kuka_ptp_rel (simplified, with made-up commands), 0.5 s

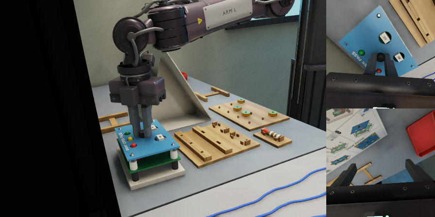R joints 0 -7 -9 106 -22 -108 31, 429 -111 212, 0 0 -100, 0 -100 0, 110. L joints 11 8 33 72 -18 -85 -122, 454 457 86, 1 0 -100, -96 28 -1, 16. Torso joints 930. Base. Camera 334 938 322, 13 -93 -36, -99 -10 -9

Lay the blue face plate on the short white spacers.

R: PTP_REL {A1 0.17, A2 0.01, A3 -0.11, A4 -0.21, A5 0.03, A6 -0.01, A7 0.10}
L: PTP_REL {A1 0.06, A2 0.60, A3 -0.37, A4 -2.17, A5 0.11, A6 1.83, A7 0.08}
L: GRIP(0.0)
